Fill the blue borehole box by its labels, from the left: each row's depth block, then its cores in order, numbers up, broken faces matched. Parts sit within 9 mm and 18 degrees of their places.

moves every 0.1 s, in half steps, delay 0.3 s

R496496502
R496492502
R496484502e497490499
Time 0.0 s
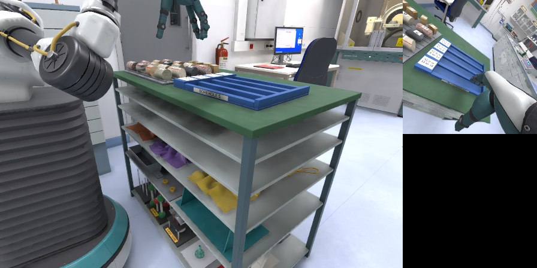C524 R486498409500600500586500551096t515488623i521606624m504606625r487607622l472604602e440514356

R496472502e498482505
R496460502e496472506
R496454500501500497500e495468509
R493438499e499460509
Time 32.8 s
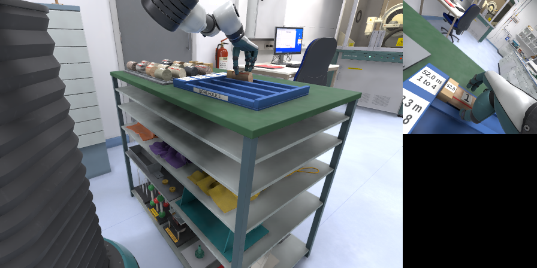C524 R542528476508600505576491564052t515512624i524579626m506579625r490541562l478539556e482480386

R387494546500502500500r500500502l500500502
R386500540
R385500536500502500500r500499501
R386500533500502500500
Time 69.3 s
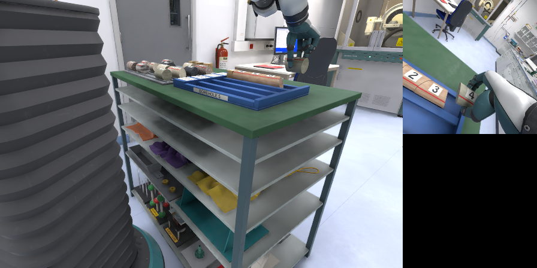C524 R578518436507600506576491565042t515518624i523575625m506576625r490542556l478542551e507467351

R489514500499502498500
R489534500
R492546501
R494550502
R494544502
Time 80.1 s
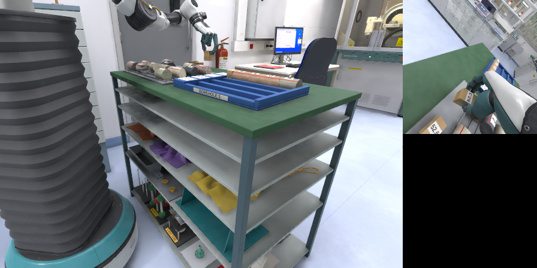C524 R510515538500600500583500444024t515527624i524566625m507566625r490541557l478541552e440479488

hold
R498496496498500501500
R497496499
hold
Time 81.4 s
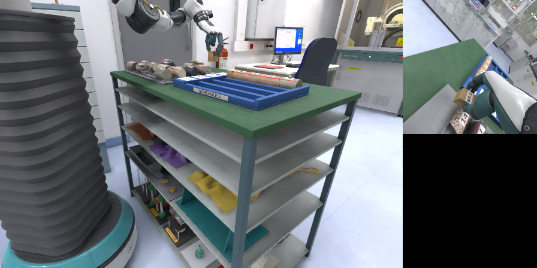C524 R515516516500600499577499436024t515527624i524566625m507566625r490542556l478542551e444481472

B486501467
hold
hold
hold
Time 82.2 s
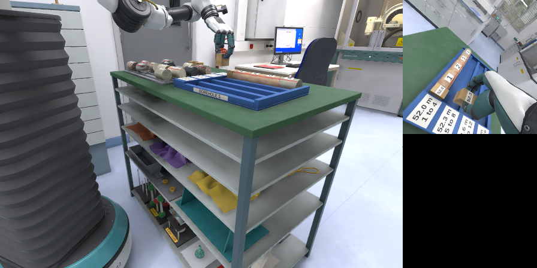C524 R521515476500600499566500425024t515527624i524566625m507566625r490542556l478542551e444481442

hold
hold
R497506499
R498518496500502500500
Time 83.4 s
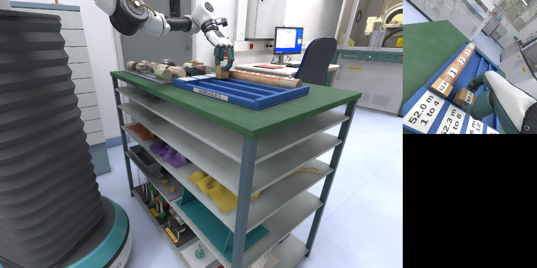C524 R521528474500600499565500424024t515527624i524566625m507566625r490542556l478542551e442483442

R496502500
hold
hold
R497496499
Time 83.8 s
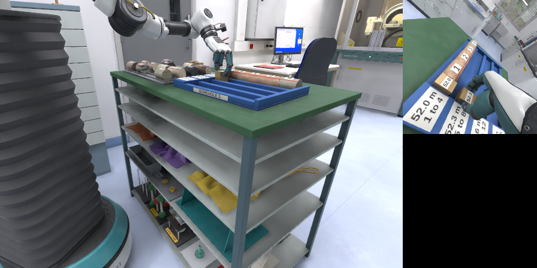C524 R521532475500600499565500424024t516527624i524566625m507566625r489543556l478542551e440484444

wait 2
Rt502517495i499491497m499492497
Rt501500500i500499500m500499500
Rt500498500i500502500m500502500
Rt500497500i500504500m500504500
Rt500491500i500510500m500510500r500499502l500499501
Rt499484500i500516500m500516500r500500504l500500503
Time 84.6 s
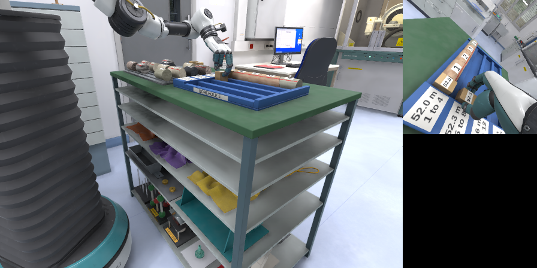C524 R521532475500600499565500424026t516526624i524567625m506567625r489543556l478542551e440484444

Rt499488500i499511500m500511500r500499504l500499503
Rt499494500l501498506
Rt500499500r501497504
Rl500500503
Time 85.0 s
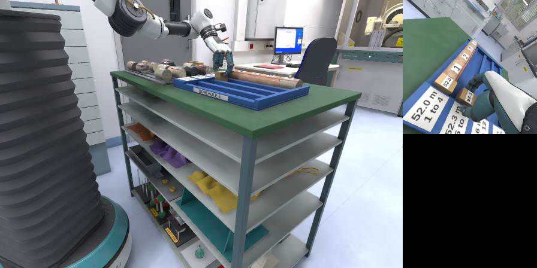C524 R521532475500600500565500424046t516516624i524578625m507578625r490542558l478541552e440484444

Rr500499504l501500502
R497494499r500500502
hold
Rr500501501
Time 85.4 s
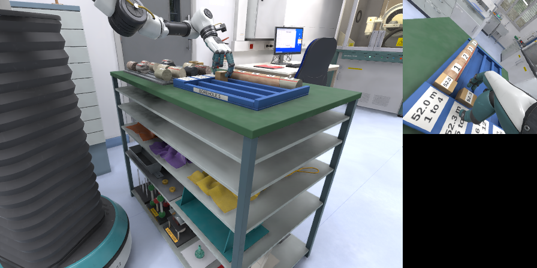C524 R521532475500600500565500424057t515510624i523583625m507583625r490540563l478539558e440484444

R497488499
R497478499
R492462501499496498500
R483444505499488498500
R463440516499472498500
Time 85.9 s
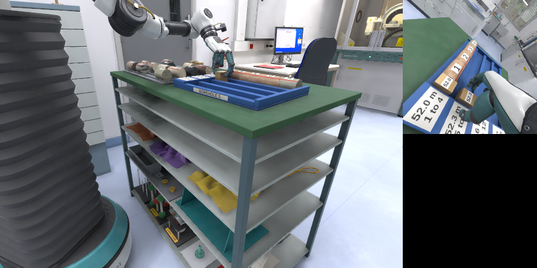C524 R521532475500600500565500424057t515510624i523583625m507583625r490540566l479539559e440484444

R438454522497452499500
R413476526497438499500
R400490525497428497500
R395496523498426496500
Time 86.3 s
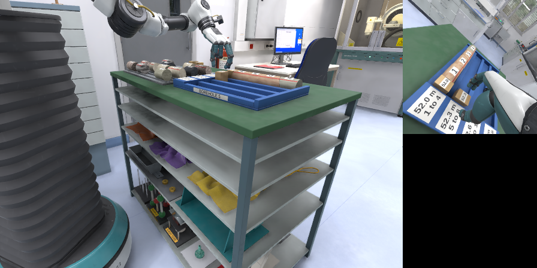C524 R518523477501600499571499430057t515510624i523583625m507583625r490540566l479539559e441485439

R391500520498426496500
R389502519501426497500
R389502519501426497500
R388500517501424497500
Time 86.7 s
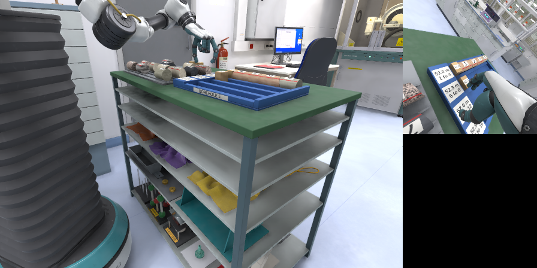C524 R501520481504600498594496467057t515510624i523583625m507583625r490540566l479539559e434494424

R390500517501426497500
R397502513502430499500
R411504510502440499500
R429502506502452499500
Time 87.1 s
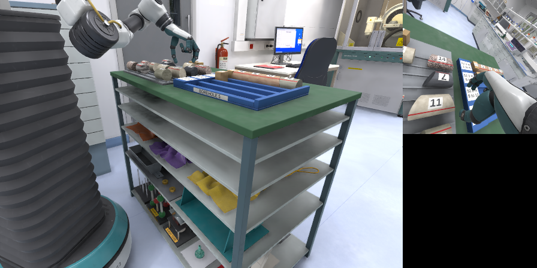C524 R480521485507600500599493516057t515510624i523583625m507583625r490540566l479539559e426499408

R450502504502468499500
R469500504502480499500
R484500504
hold
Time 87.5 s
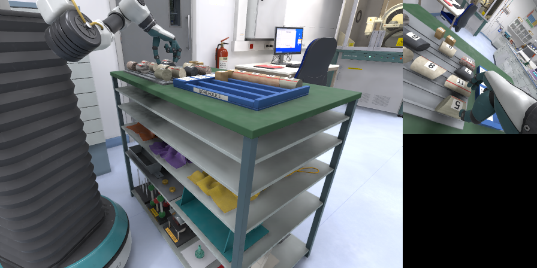C524 R463522486508600504584492553057t515510624i523583625m507583625r490540566l479539559e419499397

hold
hold
hold
hold
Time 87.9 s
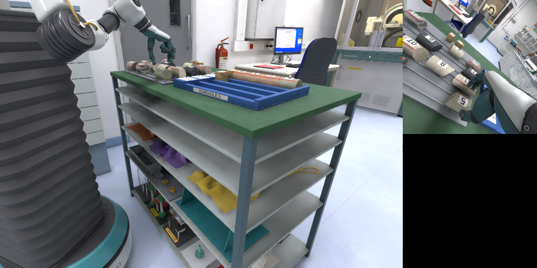C524 R459522486508600505579491560057t515510624i523583625m507583625r490540566l479539559e417499394

R500498504
R501500506
hold
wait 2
R496508500501500502500t500503500i500499500m500499500
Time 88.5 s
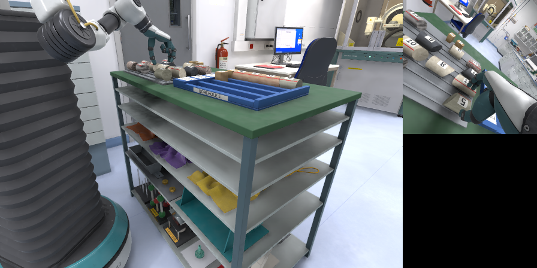C524 R459522487507600505579491560057t515510624i523583625m507583625r490540566l479539559e417500395

R495522498t500507500i500497500m500497500r500500499l500500499
R495536498t500504500i500498500m500499500r499500500l499500500
R497544499t500499500i501500500l500500501
R498542501i500501500r500500501l500500501
R498534501i500501500
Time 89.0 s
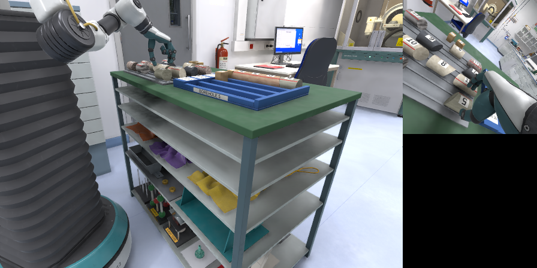C524 R459524487507600506579491560053t515513624i523581625m507582625r490540566l479539559e416500394

R497522503500498500500
R497514503
R498506501
hold
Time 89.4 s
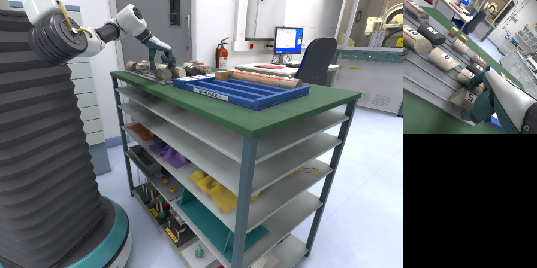C524 R459532486507600506579491560054t515513624i524581625m507581625r490540566l478539560e411502394

hold
R499498503
hold
Rt500505500i500495500m500495500
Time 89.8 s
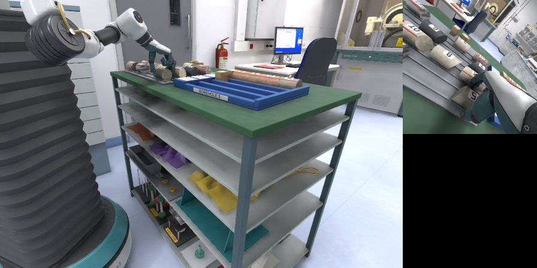C524 R459534486506600506579491561054t515512624i524581625m507581625r490540566l478539560e411502393

hold
Rt500505500i500495500m500495500
Rt500504500i500495500m500501500
Rt500506499i500497499m500497499r500500499l501500499
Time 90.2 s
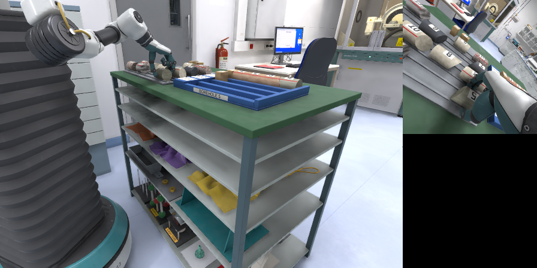C524 R459534486506600506579491561052t515513624i524580625m507580625r490540566l478539560e411502393

Rt501520496i499491498m499490497r500500497l501500497
Rt503532492i498484497m499484496
Rt503534490i498483497m499484495r500500497l501500497
R498490501t503535489i499481496m500483495r500500497
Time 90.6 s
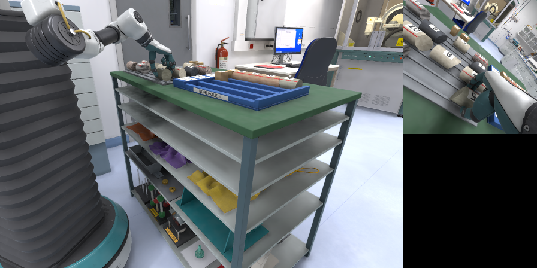C524 R459534486506600506579491561045t515517624i524577625m507578625r490540566l479539560e411502393

R498476501i499481496r500500497l500500498
R498450505500496500500r500500497l500500498
R498424512498490501500r500500497l500500498
R500414526496474500500
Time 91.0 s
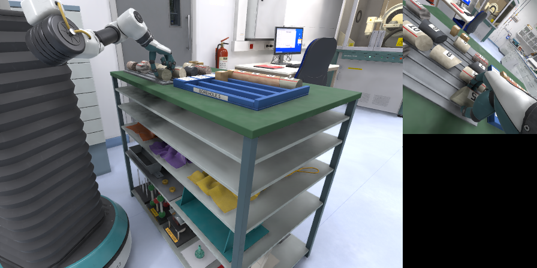C524 R459534486506600506579492561042t515519624i523576625m506576625r490540562l479539556e411502393

R503426547494450501500m499483495r500501498l500501498
R504446559492430501500
R505464559493422503500
R510478548493422503500r499501499l500501499
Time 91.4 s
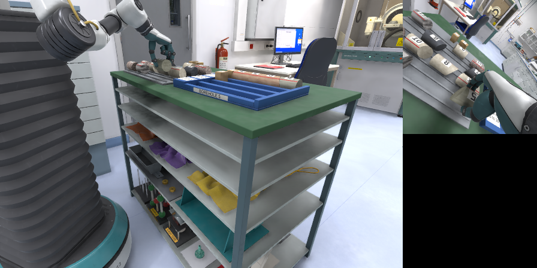C524 R459523488506600505574492567042t515519624i524576625m507576625r490540559l479539554e420498393

R516488537495422504500
R521492524495426504500
R525496509497430503500r500501499l500501499
R530500494497434503500
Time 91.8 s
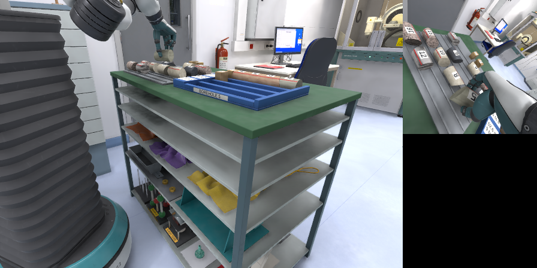C524 R460516498503600501535498594042t515519624i524576625m506576625r490541557l478541552e440485396

R532502482497440503500
R531500470497440503500
R527498460500440504500
R524498449500438504500
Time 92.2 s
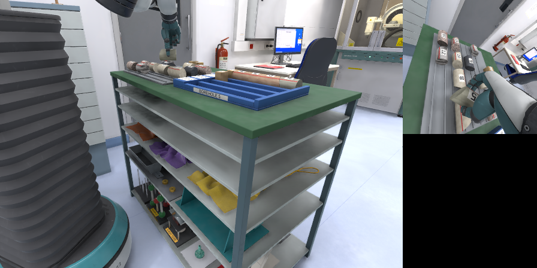C524 R465516500501600499488501599042t515519624i524576625m506576625r490542556l478542551e451472399

R521496437502436504500
R518496425501432502500
R517496412501426502500
R516498404501424502500
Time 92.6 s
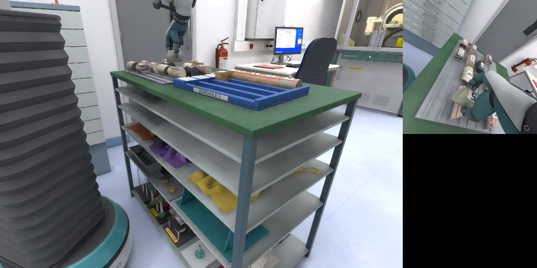C524 R471517493499600497450502587042t515519624i524576625m506576625r490542556l478542551e456463400

R519498396501422502500
R521500391500420500500
R523502390500420500500
R524502398500426500500
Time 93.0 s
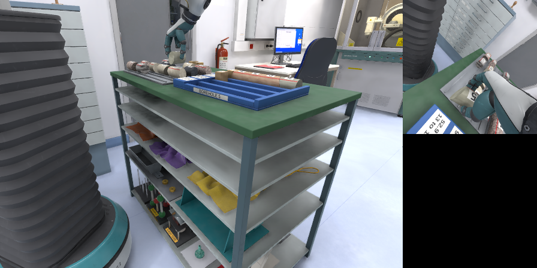C524 R475517477499600498416500555042t515519624i524576625m506576625r490542556l478542551e459455399

R523500412500434500500
R519498433500448500500
R513498453500464500500
R504496474500480500500
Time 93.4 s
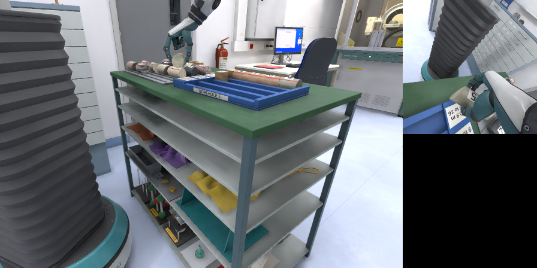C524 R480518457500600499400500507042t515519624i524576625m506576625r490542556l478542551e461449398

R499496487
hold
hold
hold
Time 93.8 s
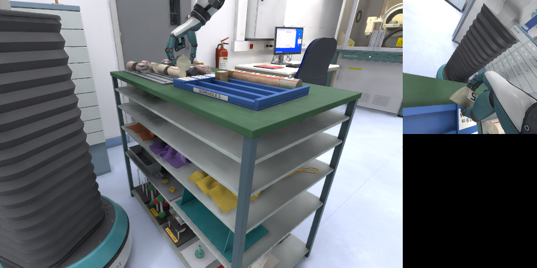C524 R484518448499600500402499480042t515519624i524576625m506576625r490542556l478542551e461446397

Rt504535489r500501499
R497494497500498500500
hold
R497494497
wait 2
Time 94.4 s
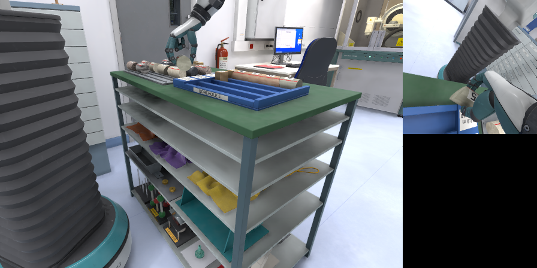C524 R484518447499600500402499479042t515519624i524576625m506576625r490543556l478542551e461446396

B499499501
B498497503
B496493506
B495489510
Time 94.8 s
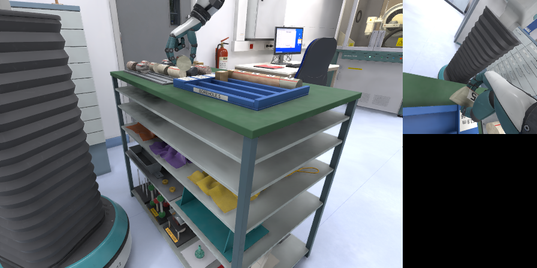C524 R484518447499600500402499478042t515519624i524576625m506576625r490543555l478542551e461446396

B492485514
B490481517
B489478520
B488475523
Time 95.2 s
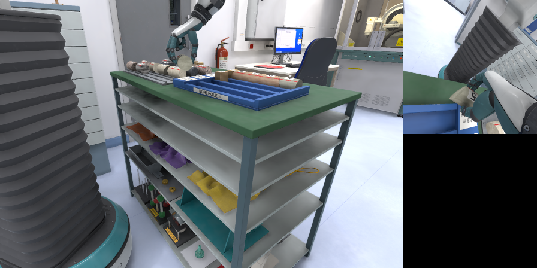C524 R485518447499600500403499477042t515519624i524576625m506576625r490543555l478542551e464446396

B486473525
B484470527
B484467529
B483466531
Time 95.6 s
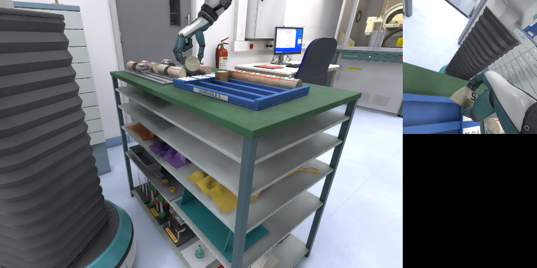C524 R491518448499600500404499471042t515519624i524576625m506576625r490543555l478542551e473446396

B482464533
B482463534
B482463534
B481462535
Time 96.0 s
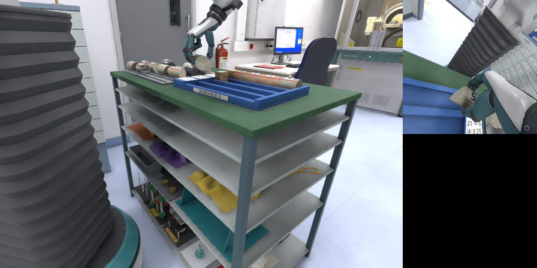C524 R500518450499600500407499463042t515519624i524576625m506576625r490543555l478542551e486446397

B481463534
B482463533
B483464533
B483466532
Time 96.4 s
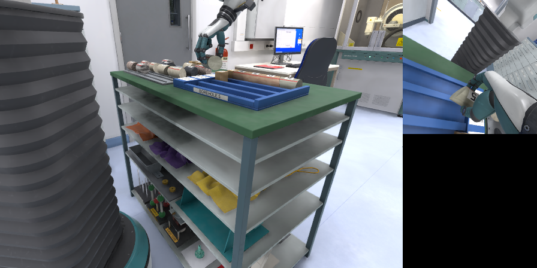C524 R510518453499600500411499454042t515519624i524576625m506576625r490543555l478542551e501446399

B484468530
B485470527
B486472525
B487475523
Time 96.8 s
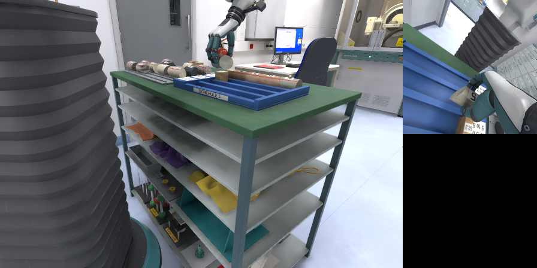C524 R519518458499600500416499445042t515519624i524576625m506576625r490543555l478542551e516446403

B489478520
B490481517
B492485514
B494489511
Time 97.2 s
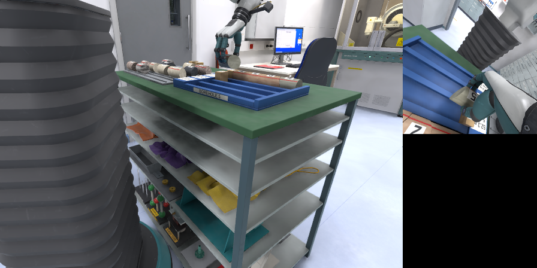C524 R526518462499600500421499439042t515519624i524576625m506576625r490543555l478542551e527445407

B497493507
B498496503
hold
hold
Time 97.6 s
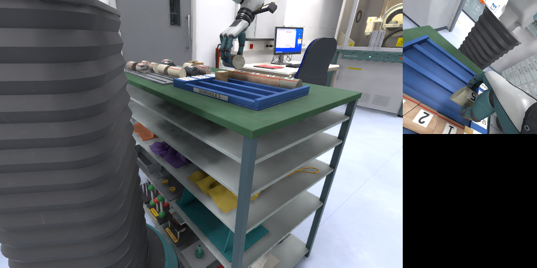C524 R530518464499600500423499436042t515519624i524576625m506576625r490543555l478542551e533445409

R493504499
R491516499
R490534502
R492546501501500497500
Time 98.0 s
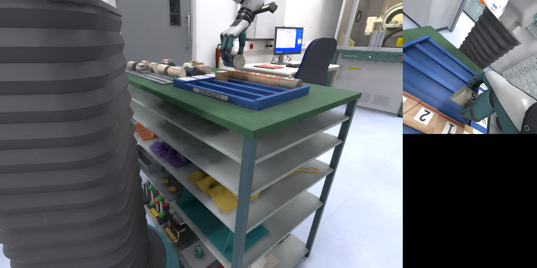C524 R530518464499600500424499435042t515519624i524576625m506576625r490543555l478542551e534445410

R490552502
R492546501
R493538503
R494528502
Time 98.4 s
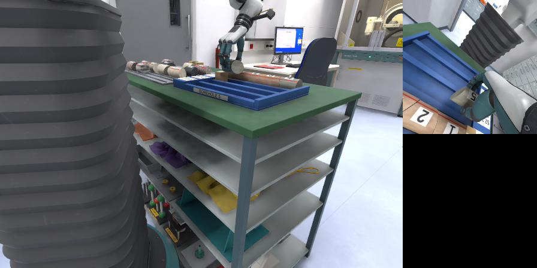C524 R529524465499600500424500435042t515519624i524576625m506576625r490543555l478542551e531455409

R494518502500500500500
R494510502
hold
hold
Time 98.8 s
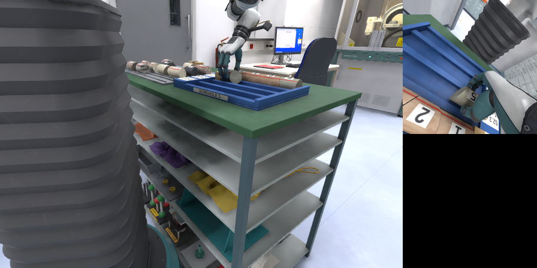C524 R528533465500600500424500435042t515519624i524576625m506576625r490543555l478542551e527465410

hold
R497496499t502519496i498490498m500492498
Rt500501500i500500501m500499500
Rt500498500i500502500m500502500
Rt500496500i501504500m500504500
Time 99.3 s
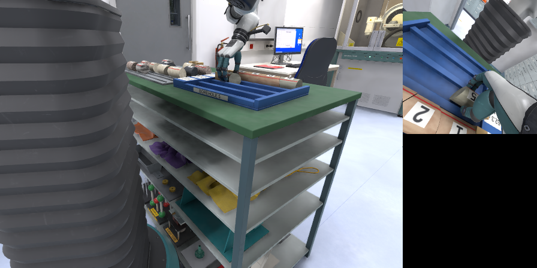C524 R528535466500600500424500435042t515519624i524576625m506576625r490543555l478542551e525468411

Ri500504500m500504500
Rt500498500i500502500m500502500
R497490499i500499500m500499500
R497474497t500498500m500499500r500499504l500499503
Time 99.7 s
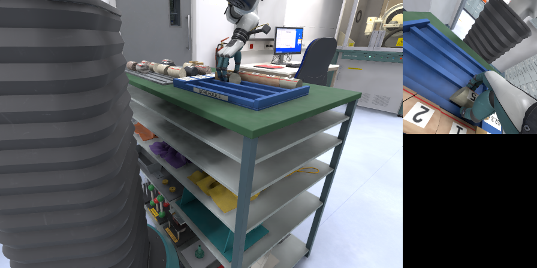C524 R528535466500600500424500435048t515515624i524578625m507578625r490543555l478542551e525468411

R492452506500506500500t500499500i500499500
R483430520501516497500t500501500r500498506l501498506
R467428545503532497500r500499504l500499503
R447444570502552495500r500500504l500500503
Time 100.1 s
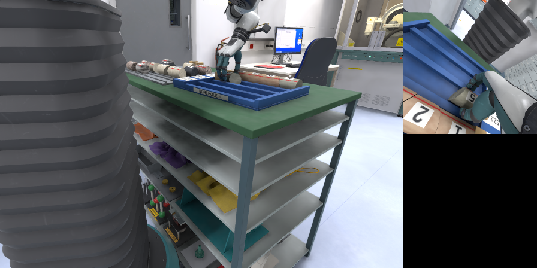C524 R528534466500600500424500435051t515513625i524579626m507579625r490542556l478542551e526466410

R431466588503564497500r500500502l500500502
R420482597501570497500r500500502
R420490597499572498500r500500502
R420496597497574499500r500500502l501500501
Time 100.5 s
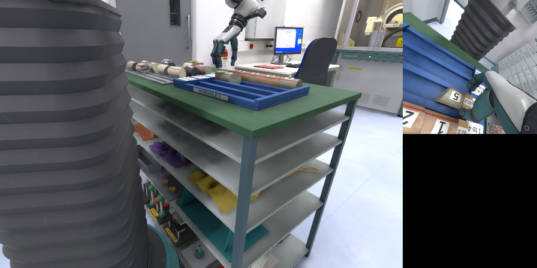C524 R523522473503600501413503451050t516514625i524579626m507579625r490541563l478540557e529459412

R421498596499576498500r500499501
R421502596499578498500
R426504597500580496500l500499501
R432506596500582496500
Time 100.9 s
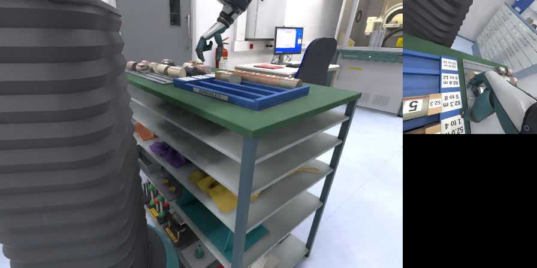C524 R508520492504600498400504496050t516514625i524579626m507579625r490541565l478540558e522470418

R440504593502582495500
R449502589503582497500
R455498584503582497500
R461496577503582497500
